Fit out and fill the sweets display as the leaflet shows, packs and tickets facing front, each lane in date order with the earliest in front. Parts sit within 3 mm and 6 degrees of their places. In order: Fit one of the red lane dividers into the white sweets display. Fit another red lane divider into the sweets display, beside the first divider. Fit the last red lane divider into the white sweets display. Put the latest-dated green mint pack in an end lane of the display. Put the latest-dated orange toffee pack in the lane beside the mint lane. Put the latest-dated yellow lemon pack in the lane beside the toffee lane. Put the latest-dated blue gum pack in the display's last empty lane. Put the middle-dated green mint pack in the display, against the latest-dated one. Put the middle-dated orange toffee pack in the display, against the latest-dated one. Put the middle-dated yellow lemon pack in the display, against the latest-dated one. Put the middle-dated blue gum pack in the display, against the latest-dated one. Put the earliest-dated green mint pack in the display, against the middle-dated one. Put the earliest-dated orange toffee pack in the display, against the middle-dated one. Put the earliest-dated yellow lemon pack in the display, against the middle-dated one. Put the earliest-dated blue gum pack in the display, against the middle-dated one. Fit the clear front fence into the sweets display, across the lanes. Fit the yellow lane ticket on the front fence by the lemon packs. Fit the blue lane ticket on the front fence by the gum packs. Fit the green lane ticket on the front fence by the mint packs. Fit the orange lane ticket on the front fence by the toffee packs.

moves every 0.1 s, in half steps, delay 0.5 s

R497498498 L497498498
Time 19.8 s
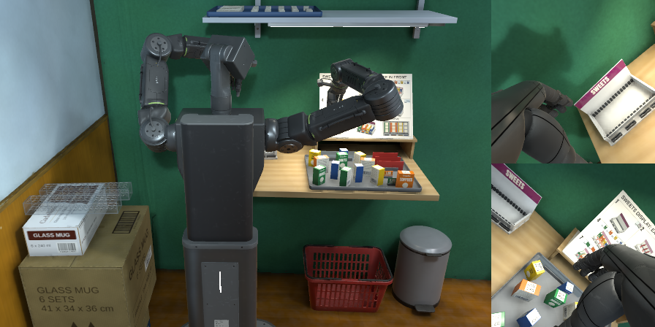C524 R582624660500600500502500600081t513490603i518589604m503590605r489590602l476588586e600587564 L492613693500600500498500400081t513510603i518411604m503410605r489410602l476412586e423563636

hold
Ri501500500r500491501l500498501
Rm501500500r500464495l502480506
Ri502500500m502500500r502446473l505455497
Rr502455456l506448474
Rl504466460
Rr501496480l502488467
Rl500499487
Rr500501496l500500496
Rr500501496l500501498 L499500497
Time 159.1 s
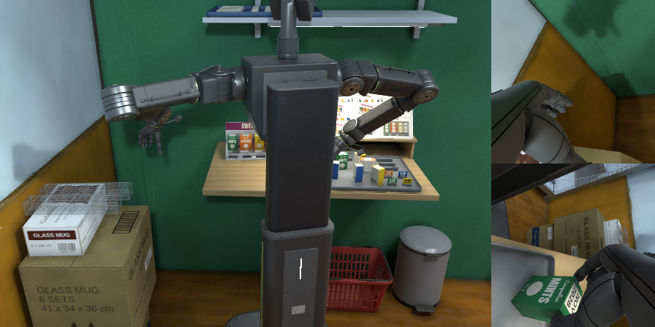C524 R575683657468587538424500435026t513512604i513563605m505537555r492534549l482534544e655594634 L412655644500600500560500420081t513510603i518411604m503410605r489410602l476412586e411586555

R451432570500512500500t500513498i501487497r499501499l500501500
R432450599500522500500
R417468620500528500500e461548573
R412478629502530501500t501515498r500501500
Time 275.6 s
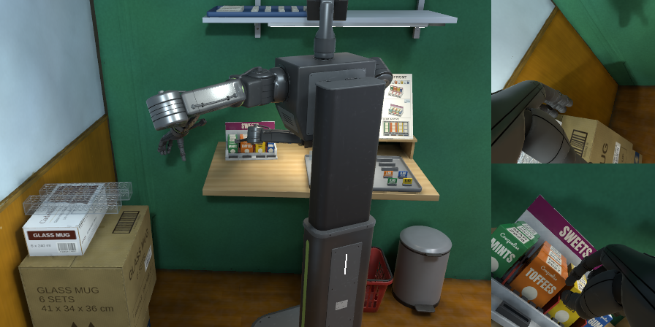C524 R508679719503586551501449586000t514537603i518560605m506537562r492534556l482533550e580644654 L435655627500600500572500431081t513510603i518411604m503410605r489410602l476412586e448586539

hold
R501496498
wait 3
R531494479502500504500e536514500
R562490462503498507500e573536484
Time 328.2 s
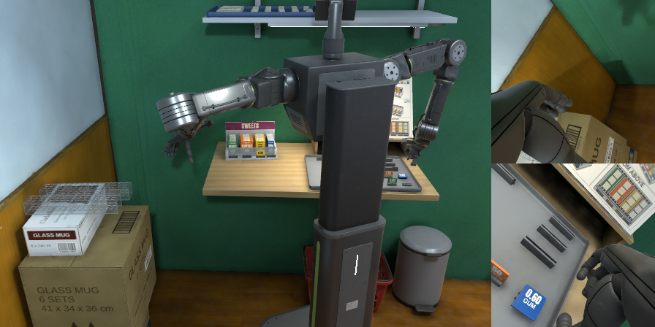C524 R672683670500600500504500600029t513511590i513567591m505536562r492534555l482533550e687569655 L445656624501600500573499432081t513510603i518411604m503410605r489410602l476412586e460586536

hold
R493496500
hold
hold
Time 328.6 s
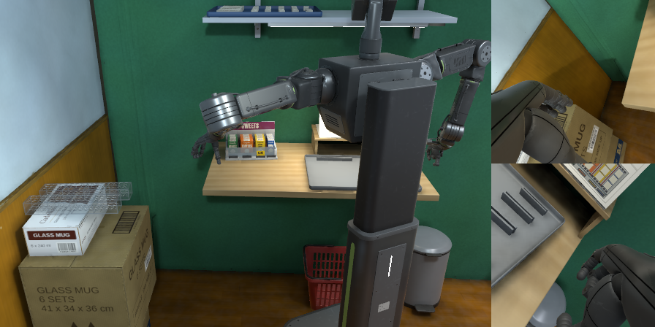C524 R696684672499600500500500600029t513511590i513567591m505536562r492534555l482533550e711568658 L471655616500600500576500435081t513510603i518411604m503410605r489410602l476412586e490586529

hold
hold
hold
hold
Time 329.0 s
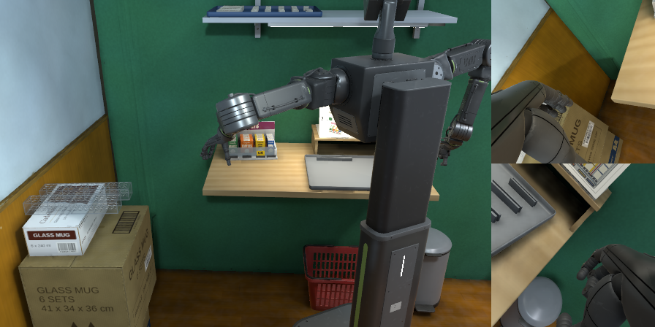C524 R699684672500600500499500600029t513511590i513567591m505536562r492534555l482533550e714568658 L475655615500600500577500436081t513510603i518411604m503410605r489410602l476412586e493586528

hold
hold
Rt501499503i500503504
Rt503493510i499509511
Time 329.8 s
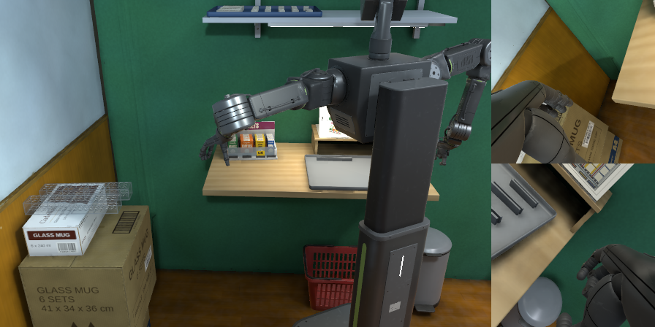C524 R699684672500600500500500600029t513511590i513568591m505536562r492534555l482533550e714568658 L474655615500600500577500436081t513510603i518411604m503410605r489410602l476412586e492586528

Rt500497499
hold
R499500502499498502500t500506501i500498501
R486500517489484505500t500512501i500492501
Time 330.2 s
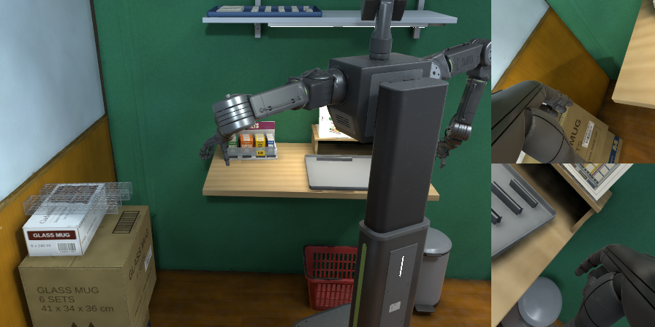C524 R699684672500600500500500600054t513495604i512586605m505536562r492534555l482533550e714568658 L474655615500600500577500436081t513510603i518411604m503410605r489410602l476412586e492586528

R471500536476468511500t500516501i500489501
R454500554461450512500t500513500i500488500
R444500562451438513500t500512500e507490483
R446498553455438511500t500507500i500492499e525516459
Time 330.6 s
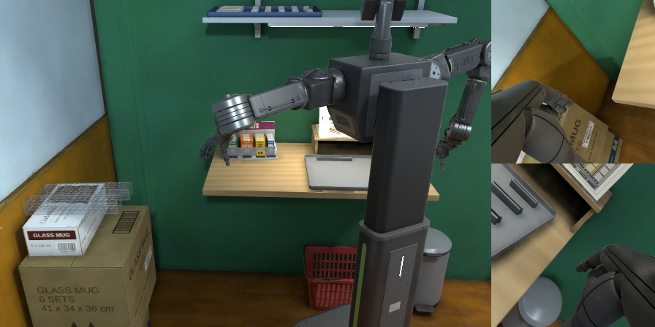C524 R699684672500600500499500600060t513490603i513589604m505536562r492534555l482533550e714568658 L474655615500600500577500436081t513510603i518411604m503410605r489410602l476412586e492586528

R451496537464444507500t500507500i500498500e536540447
R457498522473448508500t500501500i500498500e529552460
R452500507482442517500t500501500i500495500
R445500492488434528500t500502500i500494500m500500499
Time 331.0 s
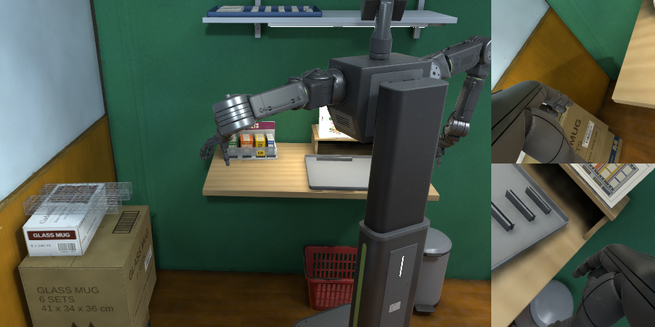C524 R694684678495599485480513597037t513506604i513575605m505536562r492534555l482533550e713565659 L474655615500600500577500436081t513510603i518411604m503410605r489410602l476412586e492587528

R437498479493426539500t500499500i500498500m500501500
R435498471494424544500t500501500i500498500
R434500466492424545500t500499500m500500501
R436502462487424542500i500499500
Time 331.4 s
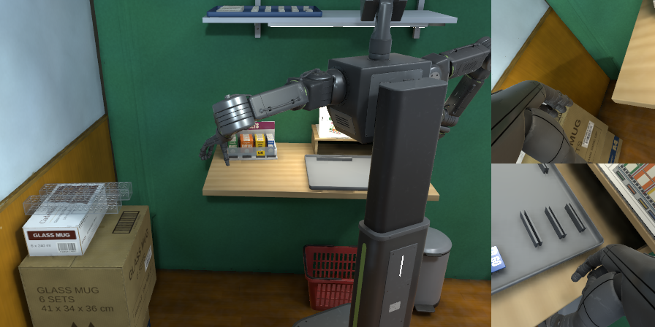C524 R687684683498594466454530583029t513513604i513571605m505536562r492534555l482533550e717570652 L474655615500600500577500436081t513510603i518411604m503410605r489410602l476412586e493587528

R444504465481424540500
R452510471477426535500
R461528476481444526500
R467548478487466513500
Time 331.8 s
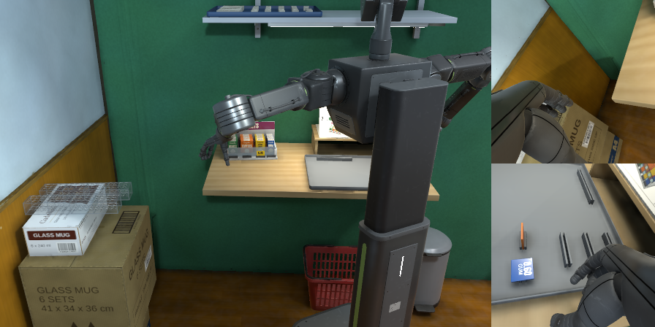C524 R678684680497591459421523557027t513513604i513567605m505537562r492534555l482533550e718579651 L474655615500600500577500436081t513510603i518411604m503410605r489410602l476412586e493587528

R476546482
R487530487
hold
hold
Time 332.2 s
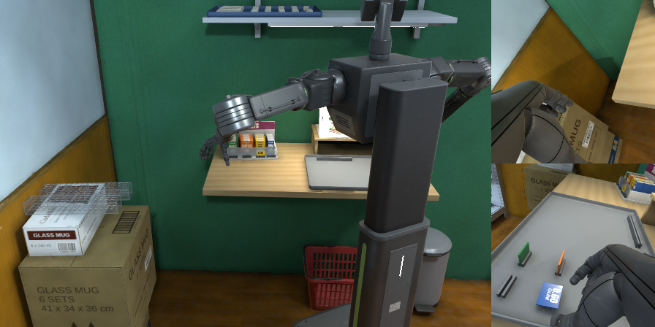C524 R667685674497585448401503512026t513513604i513566605m505537563r492534555l482533550e714592659 L474655615500600500577500436081t513510603i518411604m503410605r489410602l476412586e493587528

hold
hold
R502514501
R504528501502502501500
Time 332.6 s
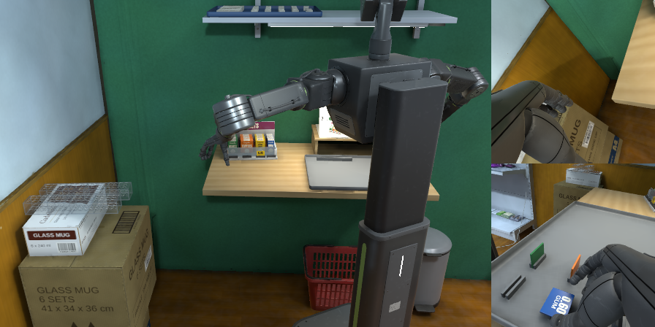C524 R663692672499583444400500502026t513513604i513566605m505537563r492534555l482533550e711598662 L474655615500600500577500436081t513510603i518411604m503410605r489410602l476412586e493587528

R503526499
R503516499
hold
hold
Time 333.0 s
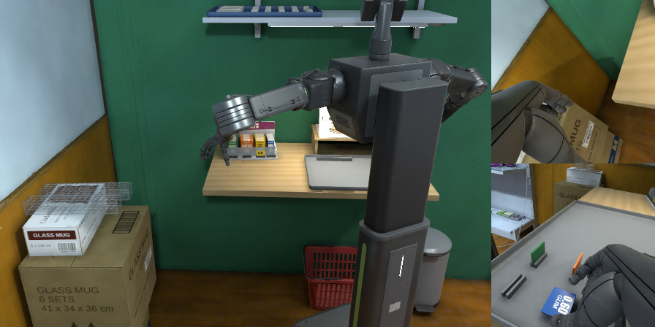C524 R663692671499583444400500502026t513513604i513566605m505537563r492534555l482533550e711598662 L474655615500600500577500436081t513510603i518411604m503410605r489410602l476412586e493587528

hold
R498500499t500503500i500498500
R498500499502500501500t500505500i500495500
hold
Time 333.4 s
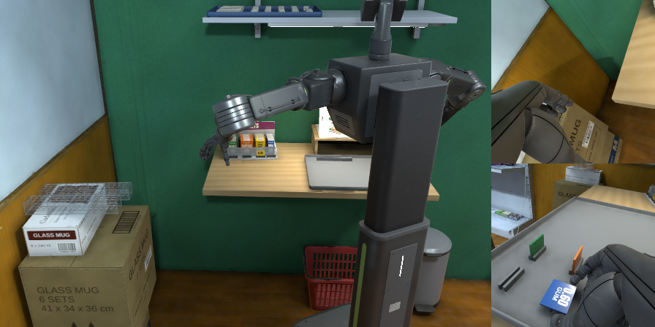C524 R664696672498583444400500502026t513513604i513566605m505537563r492534555l482533550e710601662 L474655615500600500577500436081t513510603i518411604m503410605r489410602l476412586e493587528

R499500497t500504500i500496500
Rm500500499
Rt500505499i501495499m500500497r500500498l500500498
hold
R501496498t500506499i500494499m500500497r500500497
R501480498m500500497l501500498
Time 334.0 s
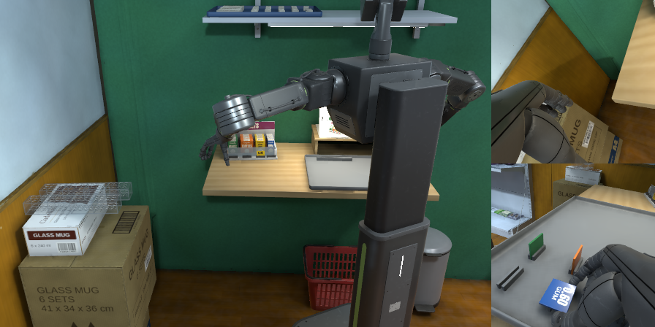C524 R663696672498583445400499503021t513516605i513563605m505537563r492534555l482533550e710601662 L474655615500600500577500436081t513510603i518411604m503410605r489410602l476412586e493587528

R501460498r500500498
R500430500m500500497r500500498l501501498
R493406500502500501500
R464402507512502508500
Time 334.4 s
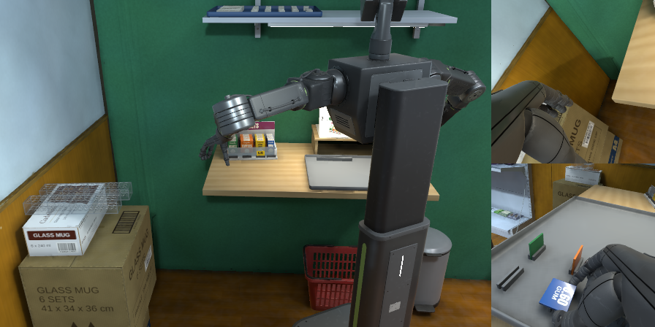C524 R663696672498583445400499503020t513517604i513562605m505537560r492534554l482533548e710601662 L474655615500600500577500436081t513510603i518411604m503410605r489410602l476412586e493587528

R428412514523504516500r500501499l500500499
R391440523535506523500
R367466529543508529500
R355486533547508531500
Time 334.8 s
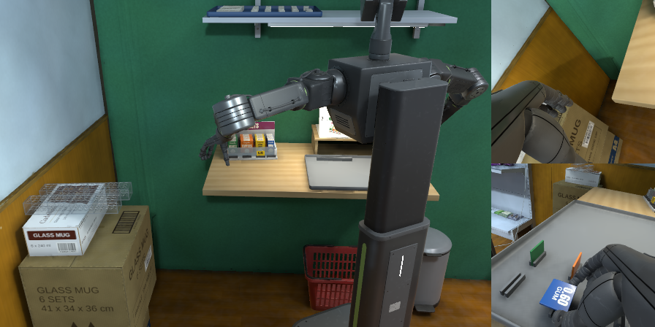C524 R663689672498584445400499503020t513517604i512562605m505537557r492534551l482534546e713594660 L474655615500600500577500436081t513510603i518411604m503410605r489410602l476412586e493587528

R350494534550508533500
R349496536550510533500
R347498535552510534500
R347498535552510534500
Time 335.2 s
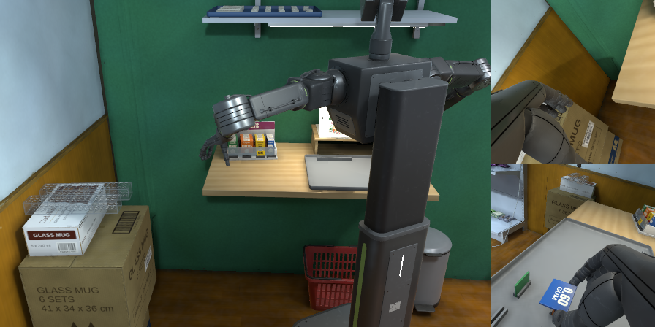C524 R651676675490590457400491504020t513517604i512562605m505537556r492535550l482534545e715589658 L474655615500600500577500436081t513510603i518411604m503410605r489410602l476412586e493587528

R346500537550510533500
R347500538551510524500
R345498538553512514500e406552569
R342496539555512501500e374518599
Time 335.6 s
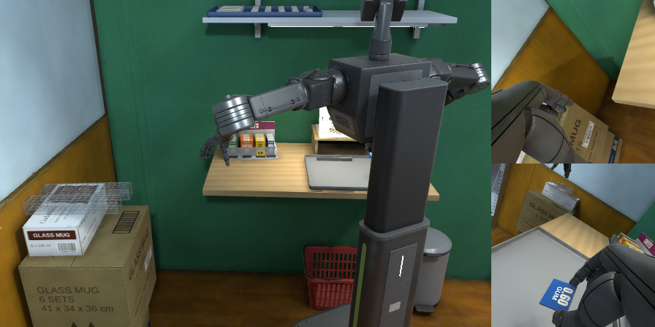C524 R630676681475595480403475503020t513517604i512562605m505537556r492535550l482534545e712594661 L474655615500600500577500436081t513510603i518411604m503410605r489410602l476412586e493587528

R341498540558512486500e345496613
R345500541560514475500e322486608
R349504543559516470500e310490587
R350502542559516470500e302494563
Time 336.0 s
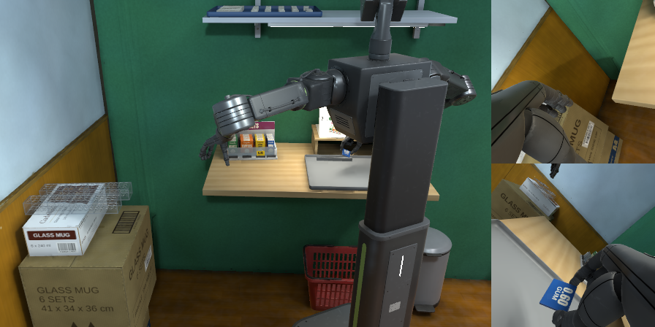C524 R601676690458590511409458498020t513517604i512562605m505537556r492535550l482534545e699610670 L474655615500600500577500436081t513510603i518411604m503410605r489410602l476412586e493587528

R347502542559516472500e298502536
R345500541561514473500e296508510
R346504544561514473500e299514484
R357518549557514476500e311526458
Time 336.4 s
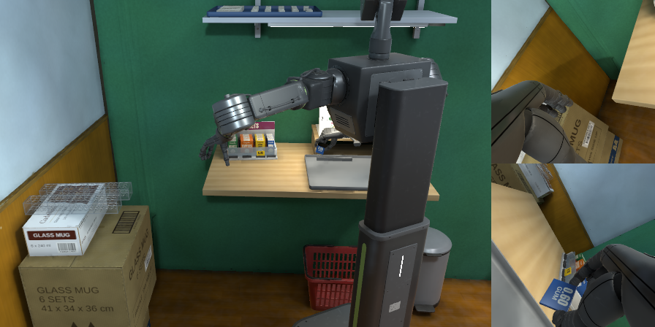C524 R575675698465584541407465492020t513517604i512562605m505537556r492535550l482534545e673610687 L474656615500600500577500436081t513510603i518411604m503410605r489410602l476412586e492586528

R375534551552514480500e329538436
R411552551535510487500
R445560547
R473546533508502498500
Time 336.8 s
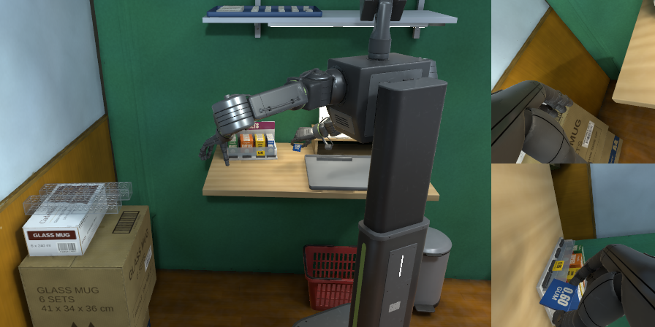C524 R554676706480573565402480492020t513517604i512562605m505537556r492535550l482534545e649610692 L474655615500600500577500436081t513510603i518411604m503410605r489410602l476412586e493587528

R491526518
hold
hold
hold
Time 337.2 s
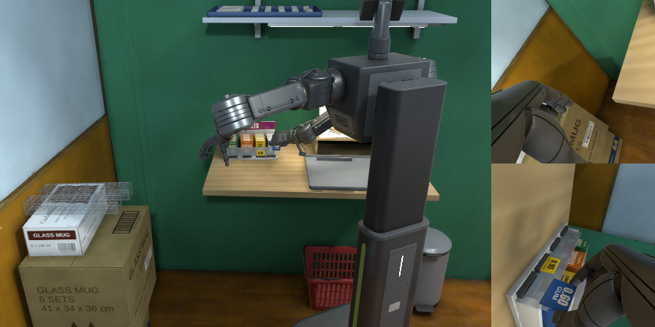C524 R532682716494552585400495496020t513517604i512562605m505537556r492535550l482534545e619617682 L474656615500600500577500436081t513510603i518411604m503410605r489410602l476412586e493586528

hold
hold
hold
R506498499
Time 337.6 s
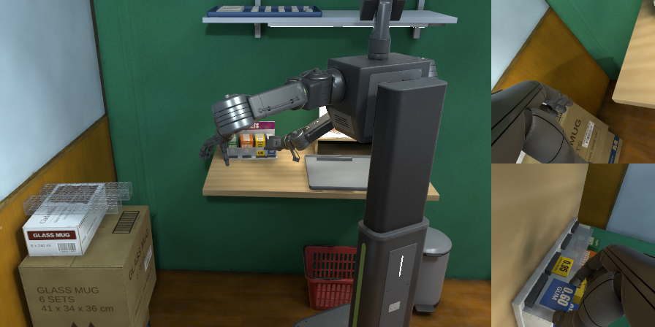C524 R529686720494550586400495496020t513517604i512562605m505537556r492535550l482534545e616620679 L474655615500600500577500436081t513510603i518411604m503410605r489410602l476412586e493586528

hold
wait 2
R502500504
R500502507502500501500
R501504506
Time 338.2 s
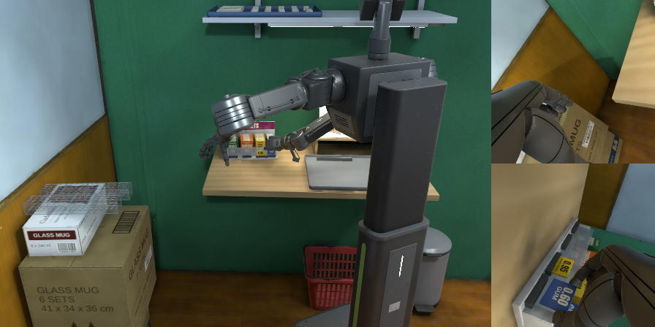C524 R529687720494550586400496496020t513517604i512562605m505537556r492535550l482534545e616620679 L474656615500600500577500436081t513510603i518411604m503410605r489410602l476412586e493586528

R501506503
hold
R503504499
R506504499
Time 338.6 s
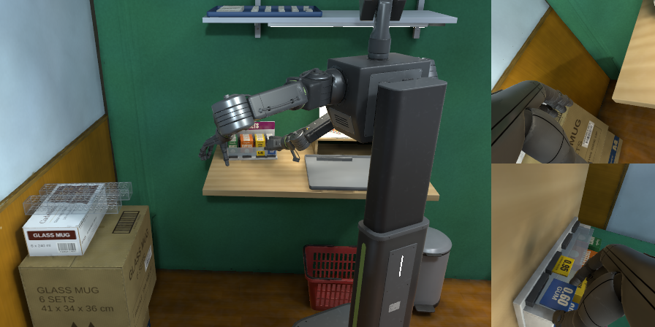C524 R529687720494550586400496496020t513517604i512562605m505537556r492535550l482534545e616620679 L474656615500600500577500436081t513510603i518411604m503410605r489410602l476412586e493586528

R506504499
R503504499501500496500
R500504500501500488500t499506499i501494499
hold
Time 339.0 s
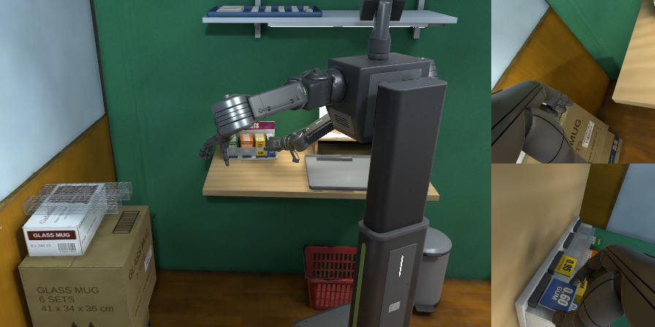C524 R529688721494550587400495496020t513517604i512562605m505537556r492535550l482534545e615621678 L474656615500600500577500436081t513510603i518411604m503410605r489410602l476412586e493586528

hold
R501500498
hold
hold
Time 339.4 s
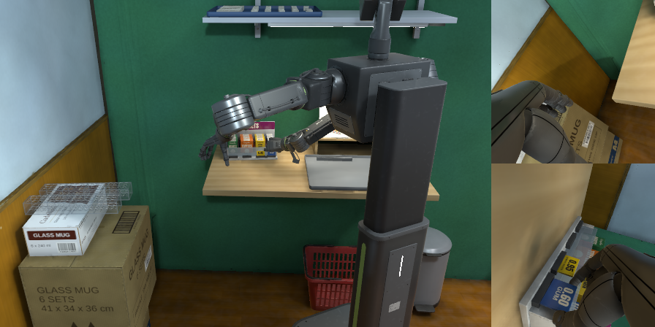C524 R530689721495550587400497496020t512517604i512562605m505537556r492535550l482534545e615621677 L474655615500600500577500436081t513510603i518411604m503410605r489410602l476412586e493586528

hold
hold
hold
Rt502506499
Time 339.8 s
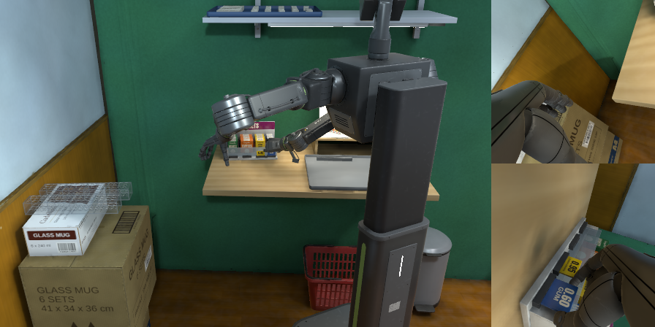C524 R529689721497550587400500496020t511517604i512562605m505537556r492535550l482534545e614621677 L474656615500600500577500436081t513510603i518411604m503410605r489410602l476412586e493586528

hold
hold
R503494499503500502500
R504488498507500504500
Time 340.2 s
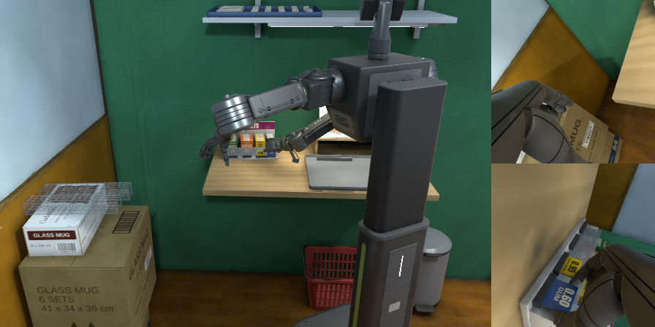C524 R529689721497550587400500496020t511517604i512562605m505537556r492535550l482534545e614621677 L474656615500600500577500436081t513510603i518411604m503410605r489410602l476412586e493586528

R505486496508500506500
hold
hold
hold
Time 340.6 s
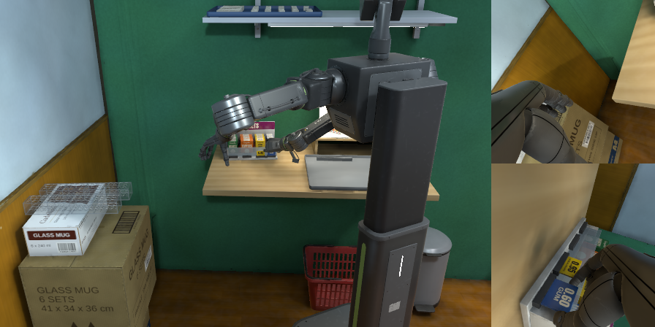C524 R529689721497549587400500496020t512517604i512561605m505537556r492535550l482534545e614621677 L474656615500600500577500436081t513510603i518411604m503410605r489410602l476412586e493586528

R503498499
hold
R502498501499500502500
R502498501497500505500
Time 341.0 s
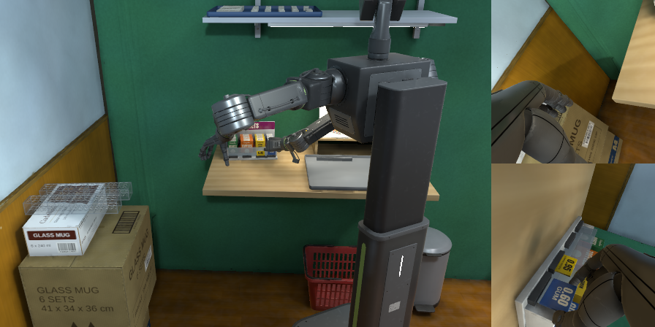C524 R529687720496546589400498496020t513517604i512562605m505537556r492535550l482534545e615621677 L474655615500600500577500436081t513510603i518411604m503410605r489410602l476412586e493586528

R501498503493500507500
R503500502
R503502502497500505500
R503504499
R503504499
R504504498
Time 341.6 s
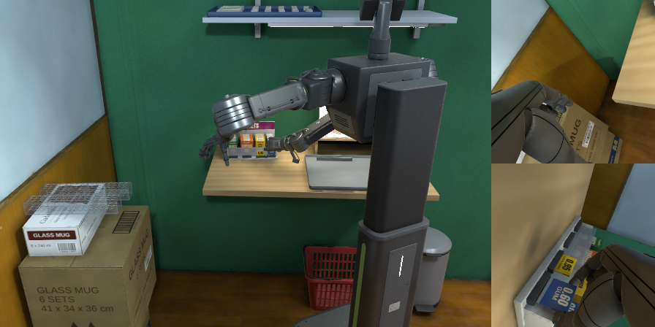C524 R529687721495547588400497496020t513517604i512562605m505537556r492535550l482534545e615621677 L474656615500600500577500436081t513510603i518411604m503410605r489410602l476412586e493586528

R506504499
R501504498500500493500
R498504499501500488500
hold
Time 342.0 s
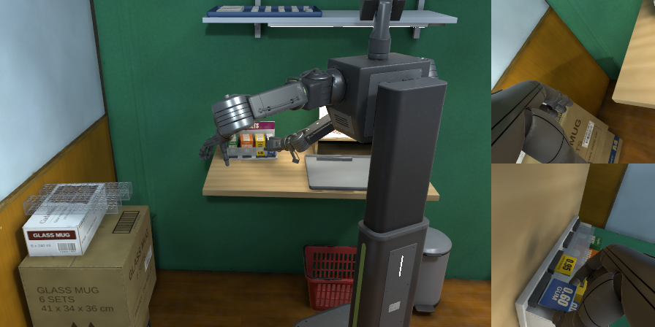C524 R529688721494549587400494496020t513517604i512562605m505537556r492535550l482534545e615622677 L474656615500600500577500436081t513510603i518411604m503410605r489410602l476412586e493586528

hold
R503500499499500497500
R503500499
hold
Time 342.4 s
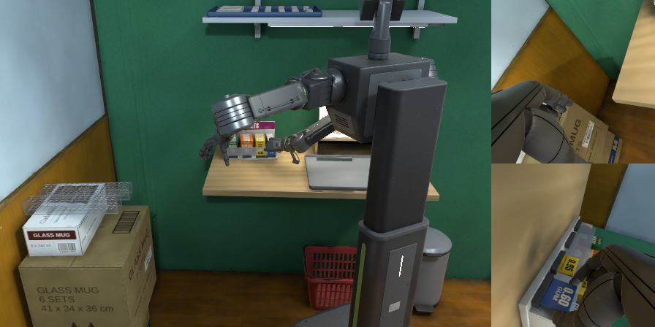C524 R529689721494549587400495496020t512517604i512562605m505537556r492535550l482534545e615622677 L474656615500600500577500436081t513510603i518411604m503410605r489410602l476412586e493586528

hold
R504494498503500502500
R504490498507500504500
R504488498508500506500
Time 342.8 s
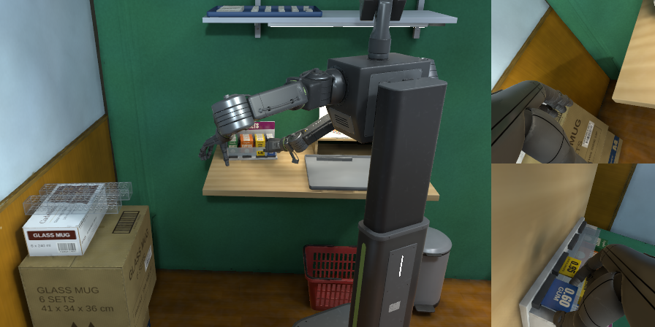C524 R529689721496549587400499496020t512517604i512562605m505537556r492535550l482534545e614621676 L474656615500600500577500436081t513510603i518411604m503410605r489410602l476412586e493586528

R504490498
hold
hold
hold
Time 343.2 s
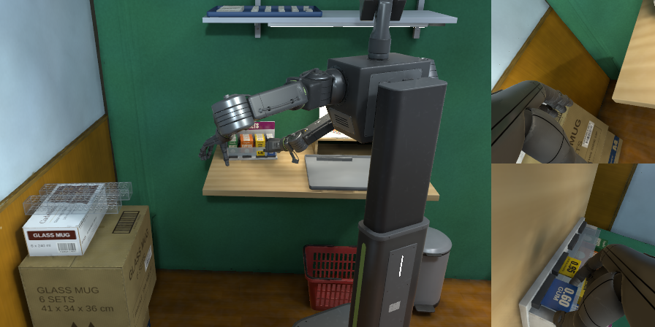C524 R529689721496548588400499496020t512517604i512562605m505537556r492535550l482534545e614622677 L474656615500600500577500436081t513510603i518411604m503410605r489410602l476412586e493586528

R502498504497500505500
R500498507493502507500e494494501
R500498507
R499500504
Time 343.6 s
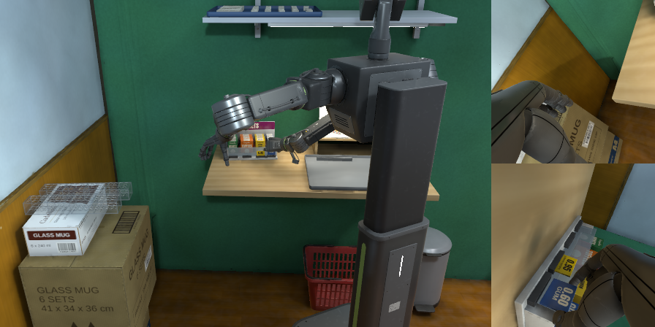C524 R529687720495545589400497496020t513517604i512562605m505537556r492535550l482534545e615622677 L474655615500600500577500436081t513510603i518411604m503410605r489410602l476412586e493586528

R501502503
R503506502499500502500
hold
R505506503t503506500i501495500
R502506504501500496500
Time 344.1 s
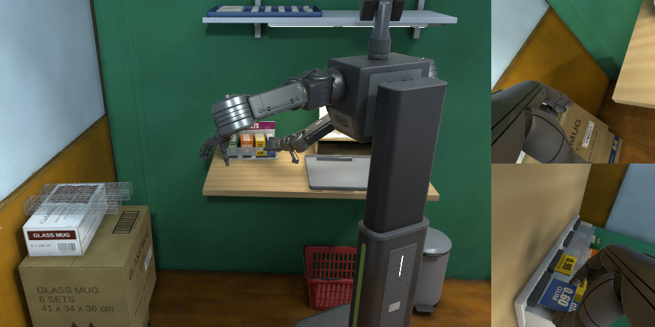C524 R529688721495548588400495497020t513517604i512562605m505537556r492535550l482534545e614621677 L474656615500600500577500436081t513510603i518411604m503410605r489410602l476412586e493587528

R501508503501500488500
R499506504501500488500
Rt505506499i500495499
hold
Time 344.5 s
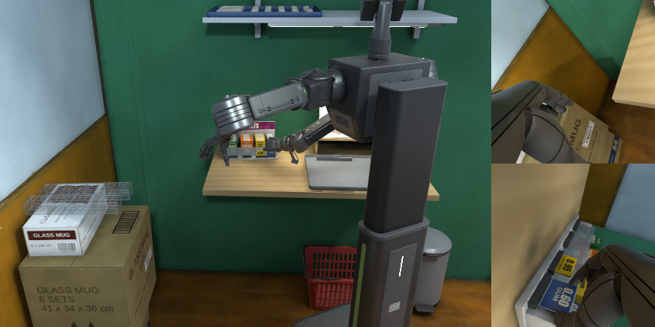C524 R529688721495548587400494497020t511517604i513561605m505537556r492535550l482534545e614622676 L474655615500600500577500436081t513510603i518411604m503410605r489410602l476412586e493587528

hold
hold
Rt500506499
hold
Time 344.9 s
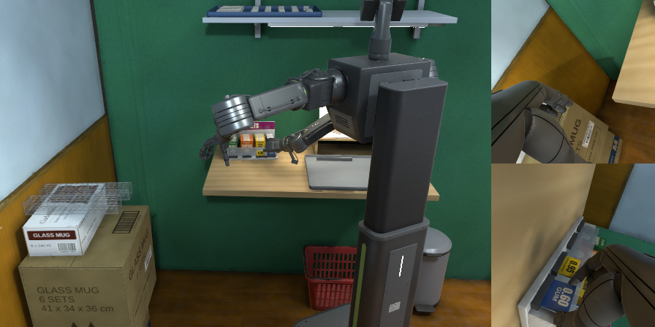C524 R529689721497548588400498497020t513517605i513562605m505537556r492535550l482534545e612622676 L474655615500600500577500436081t513510603i518411604m503410605r489410602l476412586e492587528

hold
hold
hold
R502504501499500502500e506510492
R502508501496500502500e505518489
